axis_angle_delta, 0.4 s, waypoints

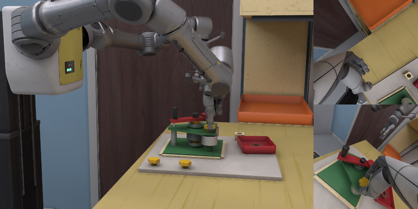R 596 -63 107, -1 1 -100, -12 99 1, 16, tips 15 27 134, 16 70 135, 7 49 67, -11 47 60. L 547 289 188, 0 -71 -71, 0 -71 71, 30, tips 15 -27 135, 26 -74 136, 7 -74 135, -11 -43 71. Base. Camera 675 -1395 411, -18 97 -18, 98 18 0

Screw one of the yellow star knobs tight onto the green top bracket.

right position: 0.0 0.1 0.0; rotation: 0.01 -0.01 -1.00 50.2; gripper: 0.1; thumb: 0.0 1.2 -0.3; index: 0.1 -0.9 -0.2; middle: 0.0 0.0 0.0; ring: 0.0 0.0 0.0
left position: 0.0 0.0 0.0; thumb: 0.0 0.0 0.0; index: 0.0 0.0 0.0; middle: 0.0 0.0 0.0; ring: 0.0 -0.1 -0.1
base: 0.0 0.0 0.0
